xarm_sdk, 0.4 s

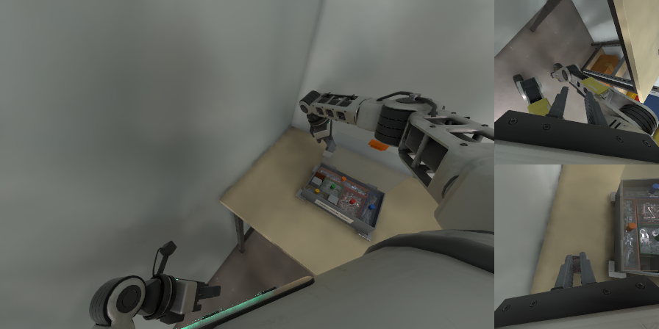R 462 -497 879, -39 -49 -78, -79 62 0, 13. L 163 60 816, -9 -56 -82, -37 -75 55, 32. Base. Head -18 50. Camera 113 -24 1340, 61 -20 -77, -31 -95 0
right.set_servo_cartesian([462.4, -496.7, 878.6, 179.8, -38.8, -128.0])
right.set_gripper_position(102)
left.set_servo_cartesian([163.0, 59.6, 816.0, 146.2, -8.3, -21.0])
left.set_gripper_position(248)
base.move(0.0, 0.0, 0.0)
head.move(-18.0, 50.3)

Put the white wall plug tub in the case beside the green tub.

right.set_servo_cartesian([471.8, -443.5, 914.1, 180.1, -39.2, -112.5])
right.set_gripper_position(0)
left.set_servo_cartesian([163.0, 59.7, 816.0, 146.2, -8.3, -21.0])
